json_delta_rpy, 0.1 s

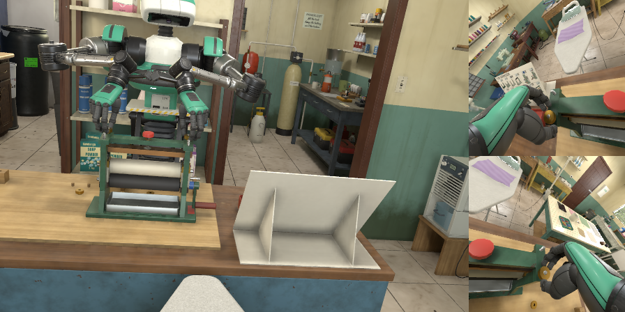R 548 -128 278, 1 -1 -100, 91 -42 1, 23, tips 9 27 123, 24 65 124, 6 65 124, -10 40 62, -21 39 56. L 546 121 278, 1 0 -100, -84 -53 -1, 37, tips 15 -21 124, 23 -73 125, 7 -73 125, -10 -40 66, -21 -39 60. Base. Camera 1789 89 630, -94 14 -31, 11 99 12

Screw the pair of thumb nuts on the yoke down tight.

{"right": {"position": {"x": 0.0, "y": 0.1, "z": 0.3}, "rotation": {"roll": -0.3, "pitch": -0.1, "yaw": 10.2}, "grip": 0.33, "thumb": {"thumb_x": 0.5, "thumb_y": -4.2, "thumb_z": 0.1}, "index": {"index_x": -0.1, "index_y": 3.6, "index_z": 0.0}, "middle": {"middle_x": 0.2, "middle_y": 3.1, "middle_z": -0.1}, "ring": {"ring_x": 0.1, "ring_y": -0.1, "ring_z": 0.9}, "little": {"little_x": -0.4, "little_y": 0.0, "little_z": 0.9}}}
